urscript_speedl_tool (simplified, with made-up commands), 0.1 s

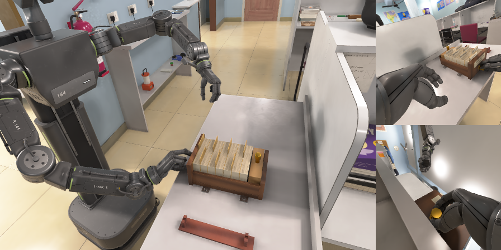R -40 570 557, 94 31 11, 25 -89 39, 22, tips 13 23 104, 20 56 105, 5 59 106, -8 33 51, -18 33 46. L 41 458 786, -21 90 -37, -76 9 64, 28, tips 12 -19 104, 20 -59 105, 5 -59 106, -8 -34 55, -17 -32 50. Base. Camera 598, -5 59 80, 100 8 0

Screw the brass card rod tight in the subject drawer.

right: speedl(in_tool([0.000, 0.000, 0.000, 0.72, -0.14, -1.21]), a=5)
right: rq_move(176)
right: set_thumb([0.000, 0.000, 0.000])
right: set_index([0.003, 0.018, -0.005])
right: set_middle([-0.002, 0.012, -0.003])
right: set_ring([0.000, 0.000, 0.000])
right: set_little([0.000, 0.000, 0.000])
left: speedl(in_tool([0.004, -0.001, 0.001, 0.00, 0.00, 0.00]), a=5)
left: rq_move(168)
left: set_thumb([0.000, 0.000, 0.000])
left: set_index([0.000, 0.000, 0.000])
left: set_middle([0.000, 0.000, 0.000])
left: set_ring([0.000, 0.000, 0.000])
left: set_little([0.000, 0.000, 0.000])
set_base([0.000, 0.000, 0.00])
